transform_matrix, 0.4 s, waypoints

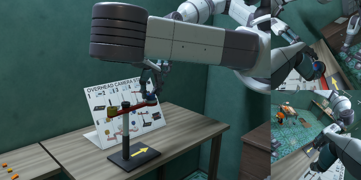R 505 -48 343, 1 0 -100, -9 100 0, 60, tips 21 18 153, 34 98 155, 9 98 154. L 503 116 281, -1 0 -100, 26 97 0, 49, tips 21 -24 153, 34 -92 155, 9 -93 155. Camera 33 1043 627, 48 -82 -31, -86 -51 1
right matrix: -0.996 -0.091 0.006 0.505 -0.091 0.996 0.001 -0.048 -0.006 0.001 -1.000 0.343; gripper: 0.060; thumb: 0.021 0.018 0.153; index: 0.034 0.098 0.155; middle: 0.009 0.098 0.154
left matrix: -0.966 0.258 -0.005 0.503 0.258 0.966 0.002 0.116 0.006 0.001 -1.000 0.281; gripper: 0.049; thumb: 0.021 -0.024 0.153; index: 0.034 -0.092 0.155; middle: 0.009 -0.093 0.155

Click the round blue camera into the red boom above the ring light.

right matrix: -0.995 -0.095 0.005 0.505 -0.095 0.995 -0.001 -0.048 -0.005 -0.001 -1.000 0.343
left matrix: -0.967 0.254 -0.008 0.503 0.254 0.967 0.009 0.116 0.010 0.007 -1.000 0.288; gripper: 0.055; thumb: 0.021 -0.019 0.153; index: 0.034 -0.097 0.155; middle: 0.009 -0.097 0.154
